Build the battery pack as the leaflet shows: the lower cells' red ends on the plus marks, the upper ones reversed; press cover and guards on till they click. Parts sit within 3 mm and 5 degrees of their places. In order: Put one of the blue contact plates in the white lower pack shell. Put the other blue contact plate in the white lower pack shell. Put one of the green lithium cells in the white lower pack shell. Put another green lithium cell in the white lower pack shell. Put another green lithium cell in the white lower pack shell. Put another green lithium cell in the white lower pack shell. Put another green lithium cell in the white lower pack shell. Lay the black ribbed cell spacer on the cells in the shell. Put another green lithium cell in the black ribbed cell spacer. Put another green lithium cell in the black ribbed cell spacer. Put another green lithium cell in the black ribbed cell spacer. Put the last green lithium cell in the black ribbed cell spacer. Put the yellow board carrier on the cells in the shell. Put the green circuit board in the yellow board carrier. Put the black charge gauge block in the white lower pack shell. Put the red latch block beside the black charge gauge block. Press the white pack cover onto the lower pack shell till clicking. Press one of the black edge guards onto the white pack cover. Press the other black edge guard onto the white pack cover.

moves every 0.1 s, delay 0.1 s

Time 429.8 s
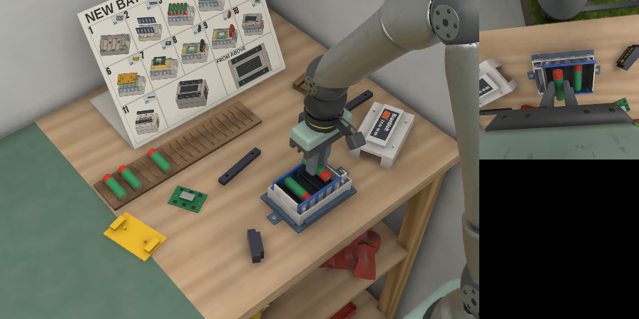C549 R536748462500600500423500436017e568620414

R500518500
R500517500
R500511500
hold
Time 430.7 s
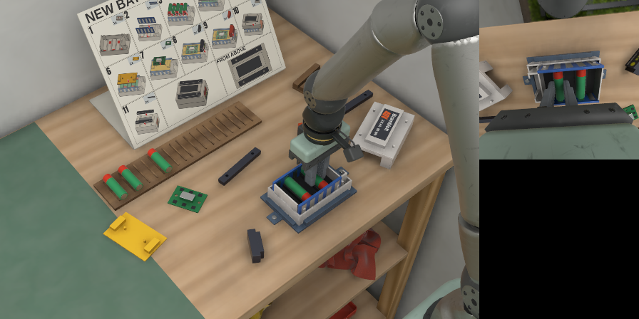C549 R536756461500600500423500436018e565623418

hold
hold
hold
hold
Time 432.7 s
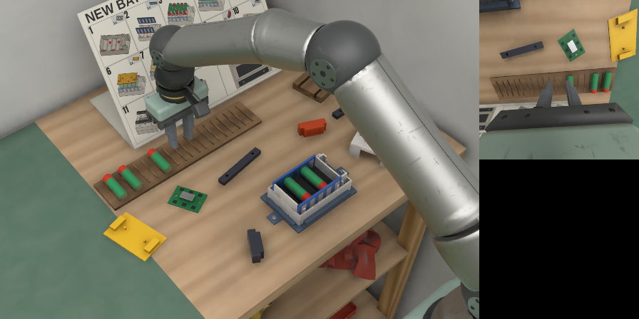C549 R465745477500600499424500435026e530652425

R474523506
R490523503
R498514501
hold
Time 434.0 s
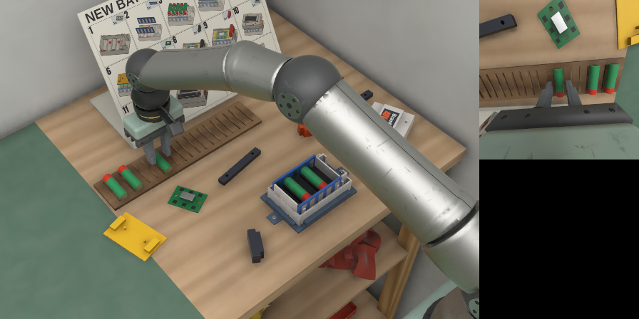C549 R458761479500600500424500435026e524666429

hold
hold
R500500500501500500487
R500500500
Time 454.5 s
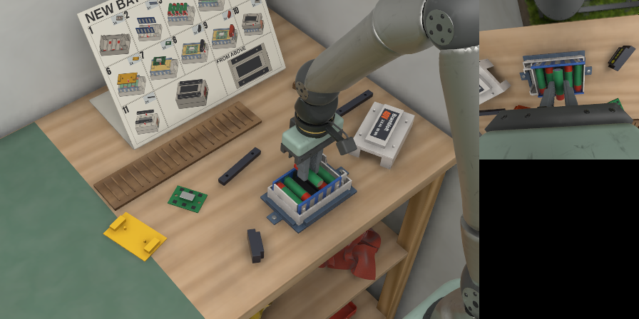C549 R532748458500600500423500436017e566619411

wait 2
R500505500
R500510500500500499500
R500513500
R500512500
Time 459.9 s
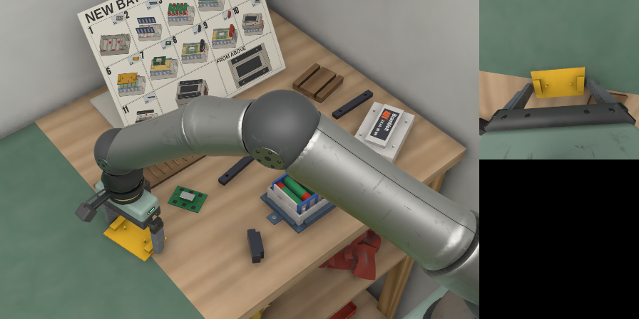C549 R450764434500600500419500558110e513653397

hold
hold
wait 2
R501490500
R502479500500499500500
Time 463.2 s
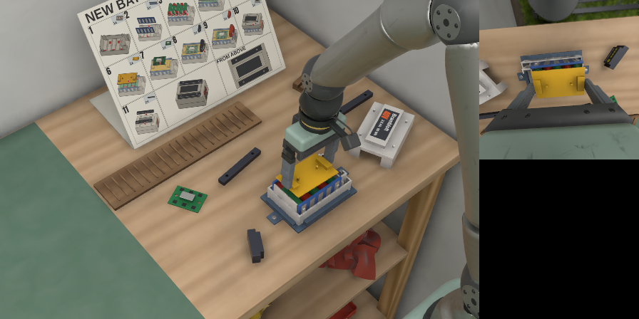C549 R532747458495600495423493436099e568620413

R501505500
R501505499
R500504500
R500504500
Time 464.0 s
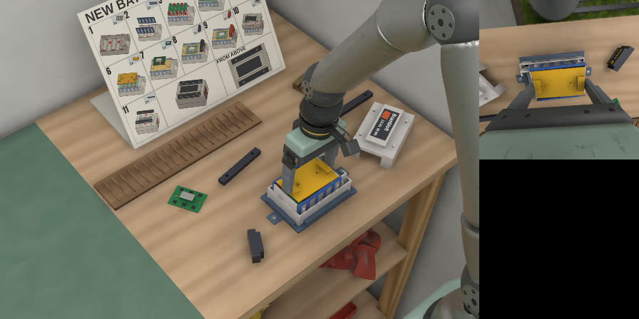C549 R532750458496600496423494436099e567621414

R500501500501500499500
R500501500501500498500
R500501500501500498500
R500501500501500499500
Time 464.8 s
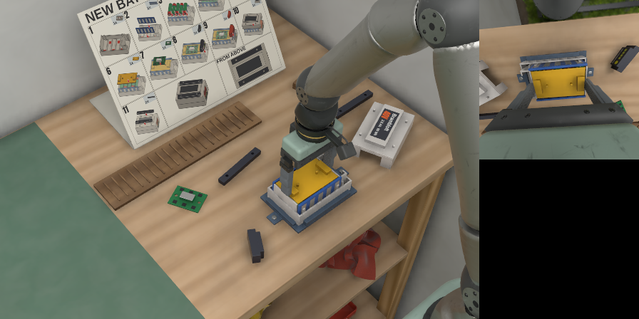C549 R532752458499600499423499436099e564621413

R500503499
hold
R500500500
hold
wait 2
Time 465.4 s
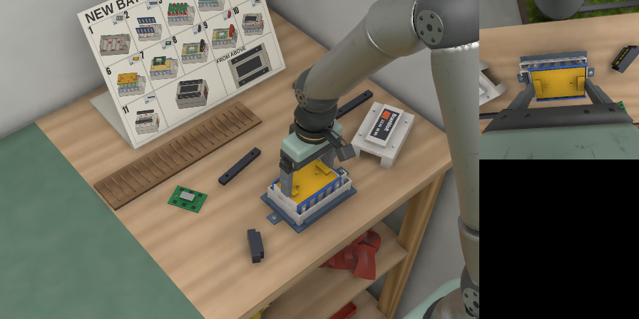C549 R532752458500600500423500436099e564621413

hold
hold
R500500500500500500510
R500500500500500500507
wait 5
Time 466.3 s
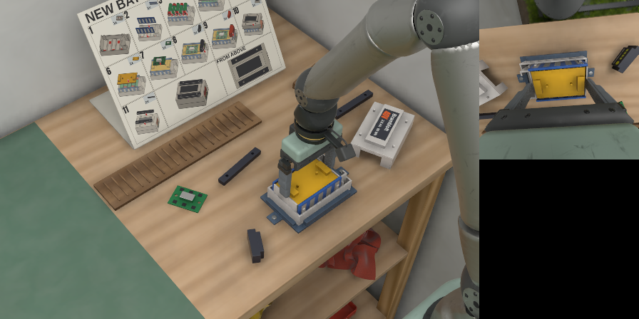C549 R532752458500600500423500436106e564621413

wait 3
R499492500
R495484499500499500500
R480484499500495500500
R464489500500491500460
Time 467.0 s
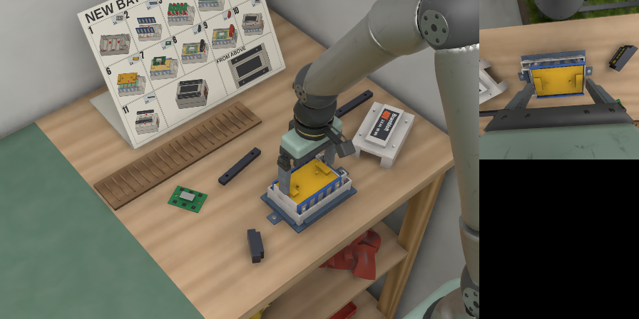C549 R530747458500600500424500435106e564620411

R455495499500489500460
R453498498500488500460
R452501499500487500460
R451501499500487500463
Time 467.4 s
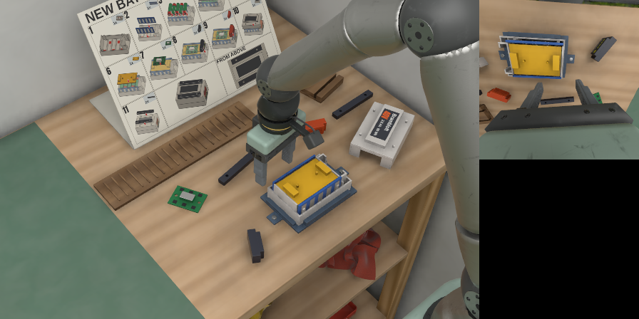C549 R510745457500600500436500423049e555624413

R451500499500488500500
R452500499500488500500
R452500499501488501500
R454503499501489501500
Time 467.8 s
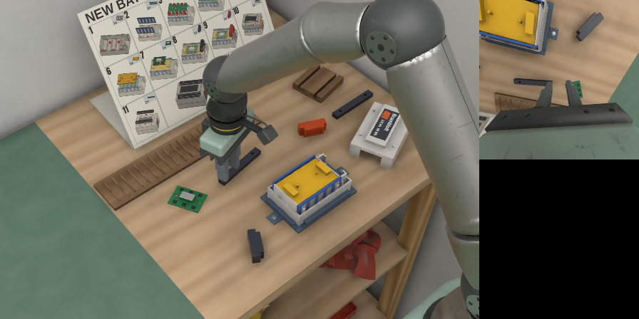C549 R489745457500600500452500412027e545631416

R462515499500491500500
R473528499500493500500
R486528500
R495521500500499501500
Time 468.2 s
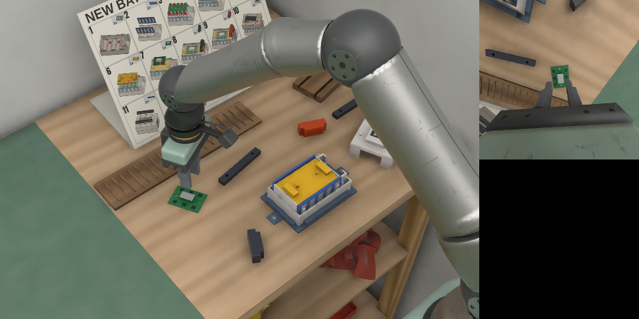C549 R474753456501600500464500407027e535641419

R500512500
R501504500
hold
hold
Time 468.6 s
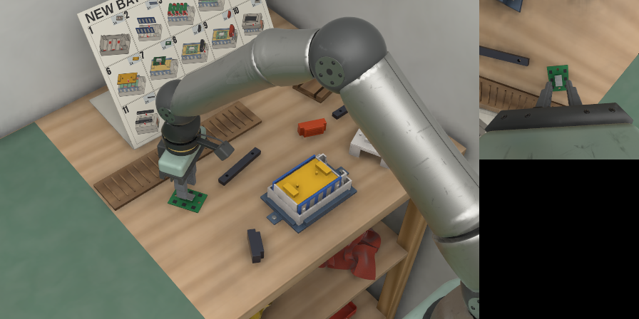C549 R473758456500600500464500407027e535643420

hold
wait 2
R500507501
R500514501
R500517501
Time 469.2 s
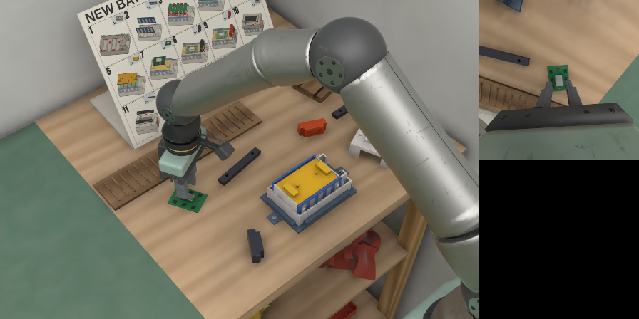C549 R474760457500600500464500407027e534644421

R500514500
R500508500
hold
R500500500
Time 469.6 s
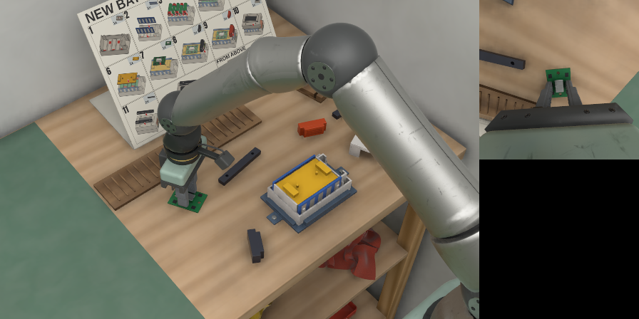C549 R473764457500600500464500407027e532646422

R500500500500500500484
hold
hold
hold
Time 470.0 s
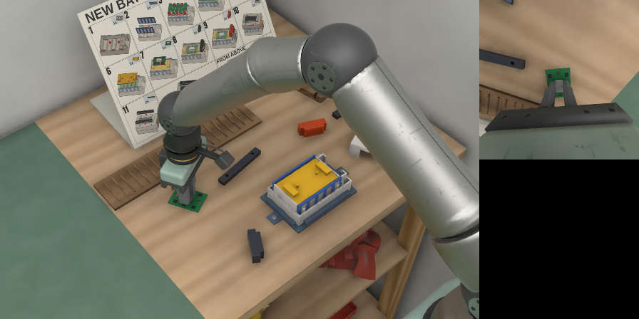C549 R473764457500600500464500407015e532646422

hold
R500500500500500500496
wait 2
R500489500
R503476500500498500500
R511465500501494500500
R522460500500489500500
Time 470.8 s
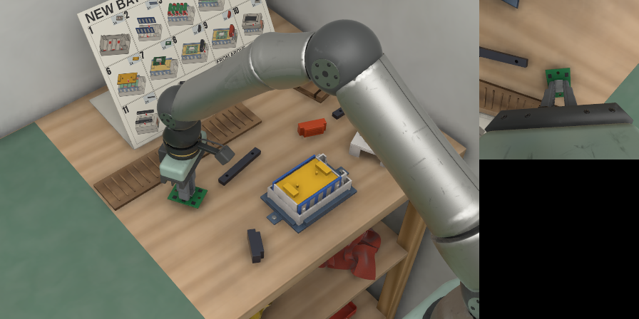C549 R475757457500600500466500406015e537640420

R536466500500481500500
R547477501500475499500
R552489501500473499500
R554496501499472500500
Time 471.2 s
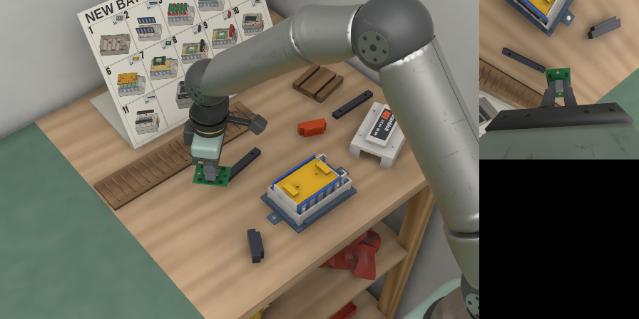C549 R491745457500600501497501400015e553628418

R556499501499471500500
R556500502500471499500
R554501501500472499500
R551503501500473500500
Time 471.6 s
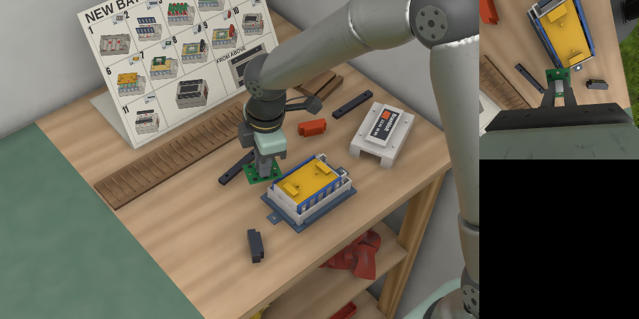C549 R516744458500600500540500408015e569622417

R540505500500479500500
R527507500500486500500
R513505500500493499500
hold
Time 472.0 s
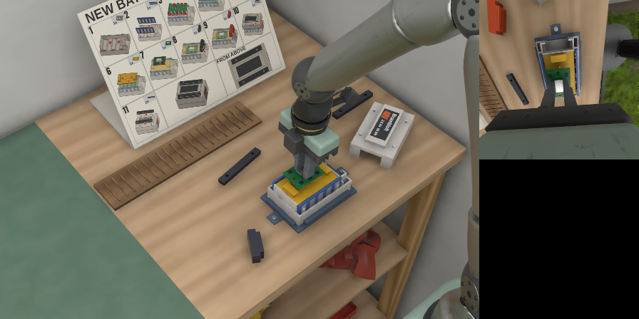C549 R531747458499600500563500423015e576620417

hold
R500500501500500500500
R500500501
hold
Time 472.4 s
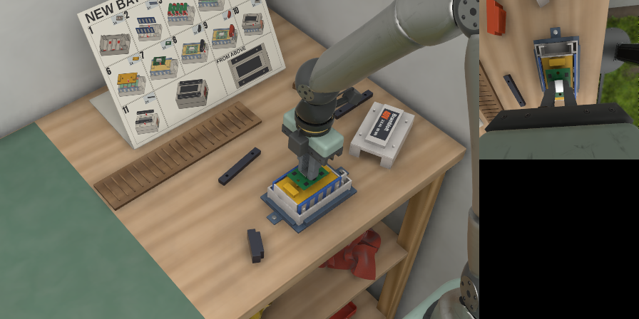C549 R532747458500600500564500423015e576620417

hold
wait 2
R500501500
R500503500
R500505500
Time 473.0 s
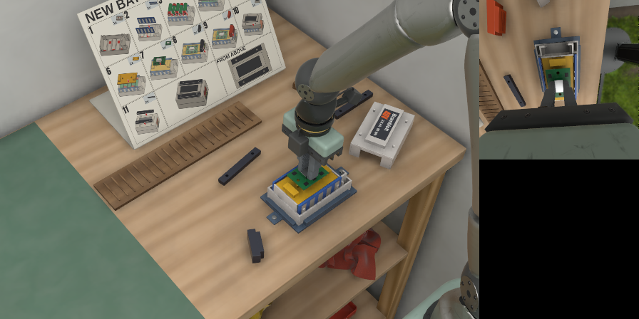C549 R532747458500600500564500423015e576620418

R500505500
R500505500
R500504500
R500504500
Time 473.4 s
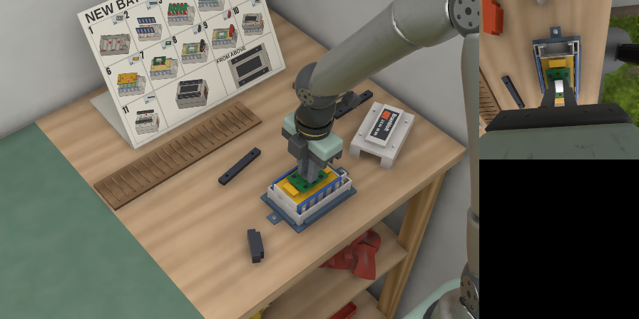C549 R532749458500600500564500423015e575621419

R500505500
R499505500
R499505500
R500504500
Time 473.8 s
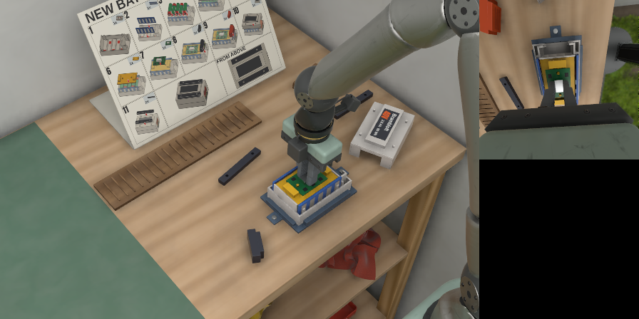C549 R531751458500600500564500423015e574622420

R500500500
hold
hold
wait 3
R500500500500500500510
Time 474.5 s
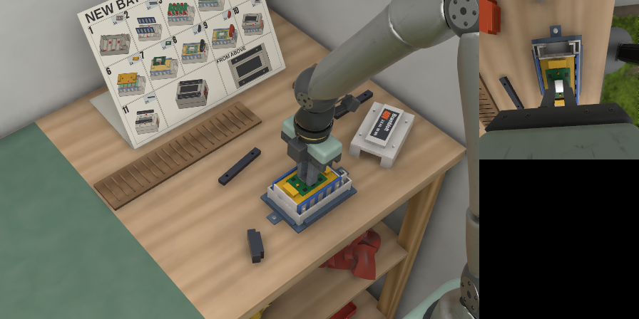C549 R531751458500600500564500423015e574622420

R500500500500500500508
hold
hold
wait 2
R499492499500501500500
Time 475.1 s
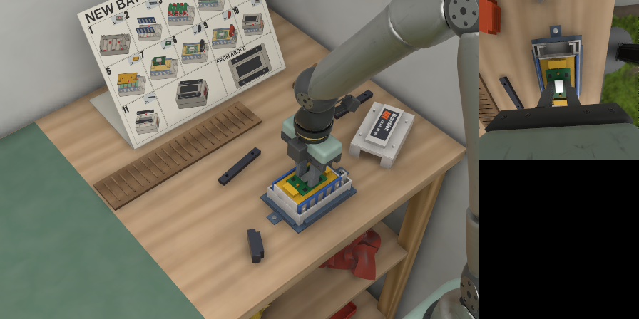C549 R531751458500600500564500423023e574622420

R497484495500503500500
R488485484500508500500
R477492473500513500540
R471497465500516500540
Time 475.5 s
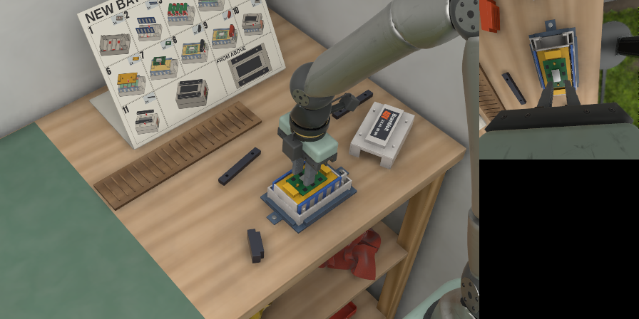C549 R526746451500600500554500416044e572619414

R470499463500518500525
R470500463500519500500
R471501464499518500500
R474508467499515500500
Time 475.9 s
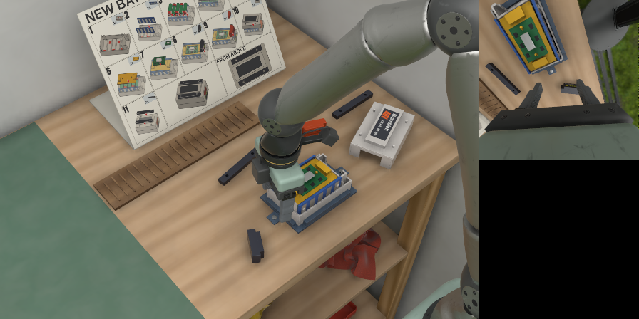C549 R513746435500600500529500404069e564618407

R478516473500513500500
R486520484500508500500
R495519494
R499512500500501501500
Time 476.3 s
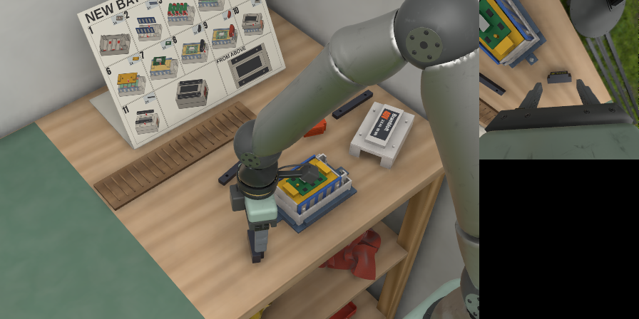C549 R507753427500600500517500401069e555621407

R500504500
hold
hold
hold
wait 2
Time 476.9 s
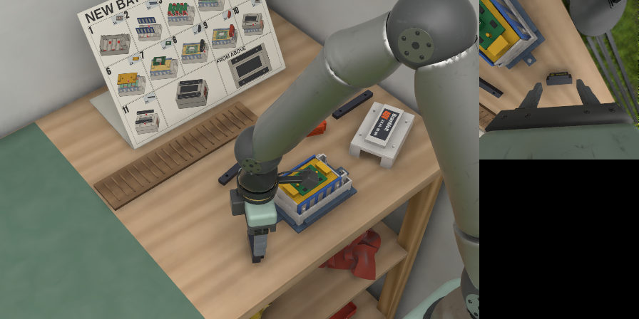C549 R507755427500600500516500401069e555622407

R500506500
R500512500
R500514500500499499500
R500512500
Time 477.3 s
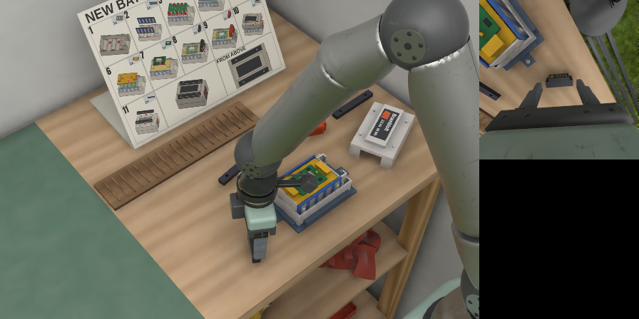C549 R507759427500600500517500401069e552624409

R500508500500500500500
hold
hold
R500499500500500500486
hold
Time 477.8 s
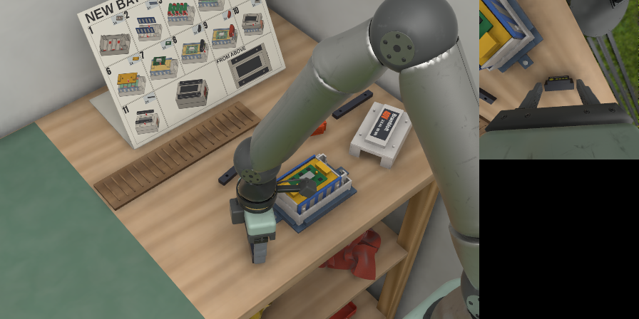C549 R507761427500600500517500401069e551625410

hold
hold
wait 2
R500491501
R501480501
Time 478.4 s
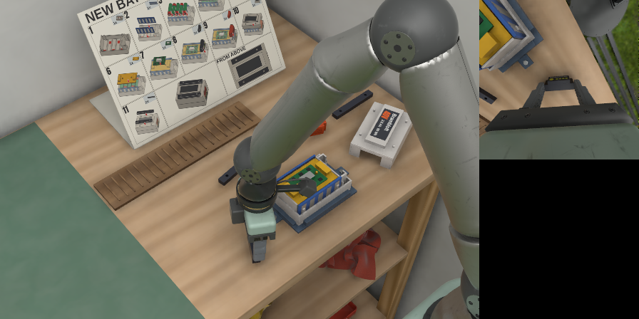C549 R507760427500600500517500401059e552624409

R504468503500499500500
R507461508499497500500
R515463517499494499500
R523470525499491499500
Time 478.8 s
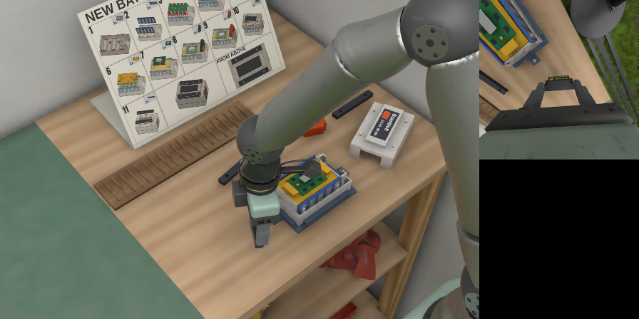C549 R509745430500600500520500402059e563617404

R529483531498489499500
R532494535498488499500
R533500537498487498500
R534500536498487498500
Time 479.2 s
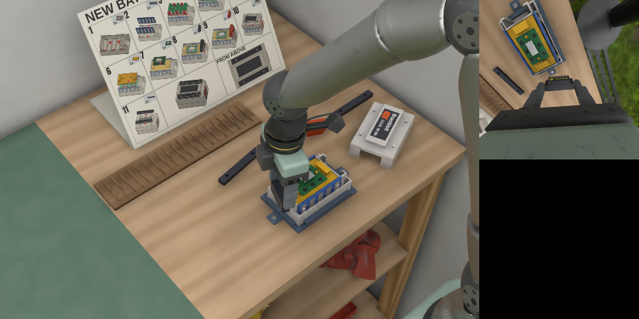C549 R522739444502600497537497407059e572616408

R534500536498487499500
R533501537498487499500
R533503535498487499500
R530506532499488499500
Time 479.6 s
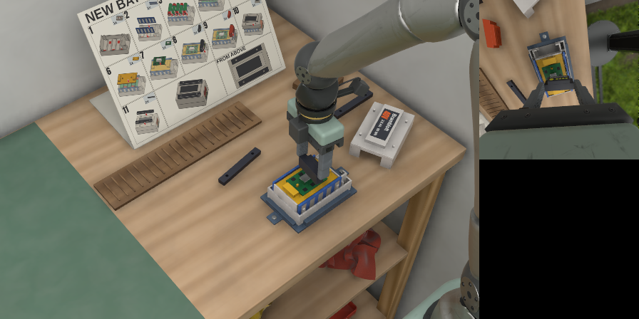C549 R537739460505600494555493417059e578619416

R521510523499492500500
R511513513499496500500
R505509506
R501503501501499500500
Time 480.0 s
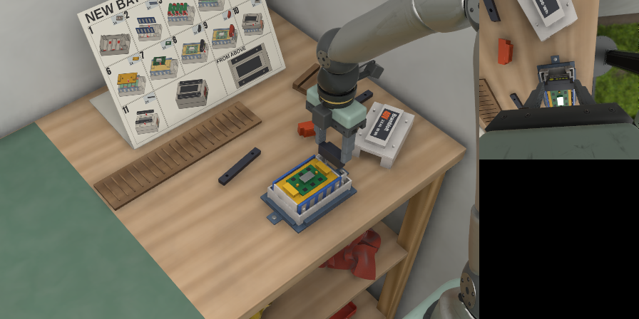C549 R545744469506600493563491423059e580622422

hold
hold
R500500500
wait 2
R500501500
R500503500
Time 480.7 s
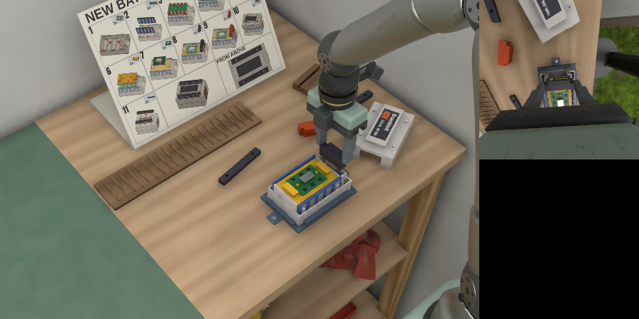C549 R545744469505600494564492423059e580622422

R500505500
R500505500
R500504500
R499503499
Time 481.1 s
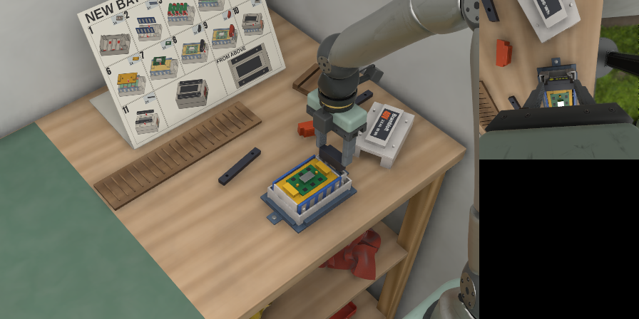C549 R545746469505600494564492423059e580623423

R499503499
R500503500
R500503500
R499503501
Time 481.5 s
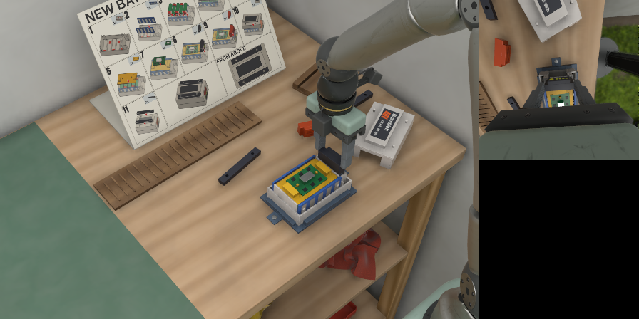C549 R545748469505600494564492423059e579624423

hold
R500501501501500501500
hold
R500501500501500501500
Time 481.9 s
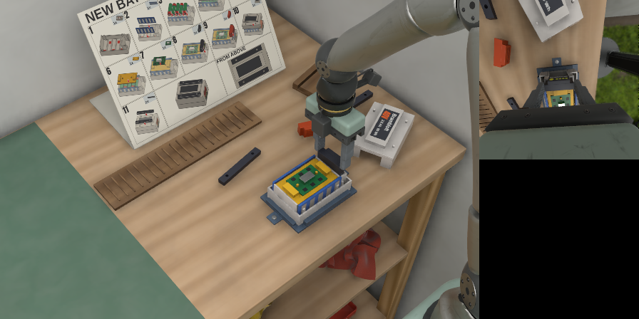C549 R544748469505600494564493423059e580624424

R500501500501500501500
R500500500502500501500
R500500500
R500501500501500501500
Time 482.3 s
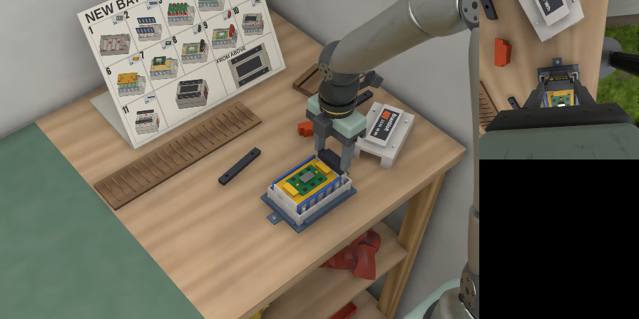C549 R544749469503600496564495423059e580623423

R500501500501500502500
hold
R500501500501500501500
R500502500502500501500
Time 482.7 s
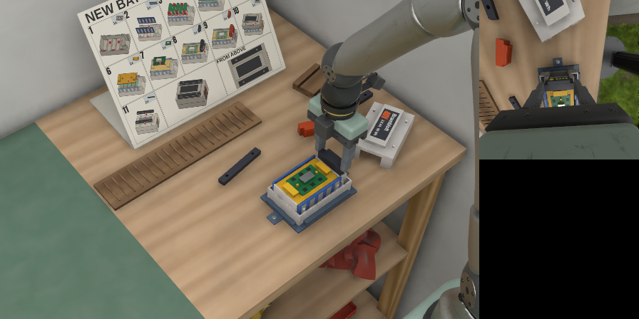C549 R545749469502600497564497423059e580623423

R501503500
R500503500501500501500
R500504500
R500505500
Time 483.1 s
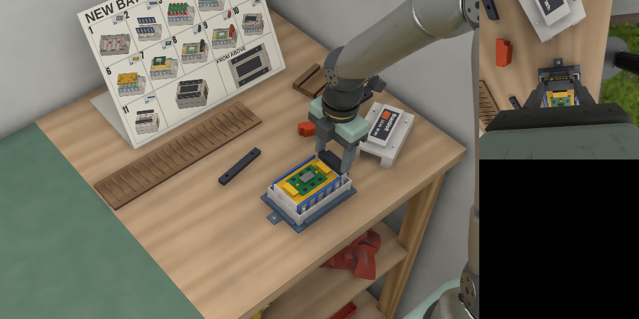C549 R545750469500600499564500423059e581623423

R500506500
R500505500
R500505500
R500506500
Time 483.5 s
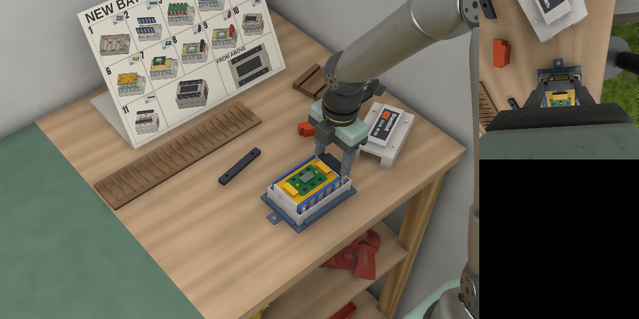C549 R545752469500600500564500423059e580624424

R500504500
R500500500
hold
hold
hold
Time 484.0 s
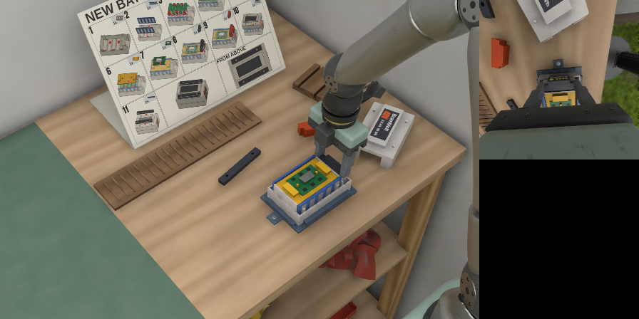C549 R545753469500600500564500423059e580624425

hold
hold
R500500500500500500510
R500500500500500500505
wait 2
